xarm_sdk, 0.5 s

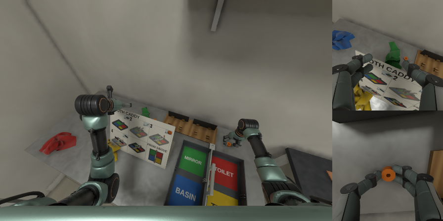R 465 -442 819, 0 0 -100, 41 91 0, 20, tips 0 -19 145, 12 17 146, -12 19 146. L 545 238 1127, 69 0 -72, 0 -100 0, 59, tips 0 39 146, 12 -38 147, -12 -38 147. Base. Head 0 49. Camera 132 -1 1555, 66 0 -75, 0 -100 0
right.set_servo_cartesian([464.8, -441.6, 818.9, -180.0, -0.2, 155.6])
right.set_gripper_position(134)
right.move_thumb(0.0, -18.9, 145.1)
right.move_index(11.5, 17.2, 146.1)
right.move_middle(-11.5, 18.9, 146.5)
left.set_servo_cartesian([545.1, 237.6, 1126.7, -179.9, -43.8, -0.2])
left.set_gripper_position(401)
left.move_thumb(0.0, 38.7, 145.8)
left.move_index(11.5, -37.9, 146.7)
left.move_middle(-11.5, -37.9, 146.7)
base.move(0.0, 0.0, 0.0)
head.move(0.0, 48.6)

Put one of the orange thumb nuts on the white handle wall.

right.set_servo_cartesian([465.3, -441.8, 839.1, -179.9, -0.2, 155.6])
right.set_gripper_position(37)
right.move_thumb(0.0, -11.8, 142.7)
right.move_index(11.5, 13.2, 144.9)
right.move_middle(-11.5, 13.4, 144.8)
left.set_servo_cartesian([544.9, 237.9, 1126.8, -179.9, -43.8, -0.2])
left.set_gripper_position(405)
left.move_thumb(0.0, 38.2, 145.8)
left.move_index(11.5, -38.2, 146.7)
left.move_middle(-11.5, -38.2, 146.7)
base.move(0.1, 0.0, 0.0)
